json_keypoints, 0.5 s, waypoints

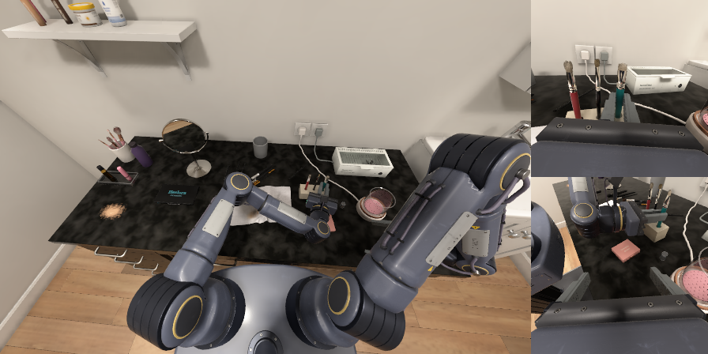R 258 -368 106, 41 71 -57, 87 -50 0, 110. L 485 -253 86, 94 -33 -11, -33 -94 0, 13. Head 0 52. Camera 48 -2 710, 62 0 -79, 0 -100 0
{"right": {"points": [208.8, -452.9, 174.7, 202.0, -335.2, 106.0, 314.1, -400.2, 105.9]}, "left": {"points": [372.3, -213.1, 99.6, 479.3, -268.4, 86.4, 490.3, -237.2, 86.5]}, "head": [0.000, 0.906]}

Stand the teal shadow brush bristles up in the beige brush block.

{"right": {"points": [208.8, -452.7, 174.8, 201.8, -335.1, 106.0, 314.3, -400.3, 106.0]}, "left": {"points": [372.1, -213.0, 97.3, 476.4, -275.4, 83.2, 492.5, -230.1, 83.9]}}
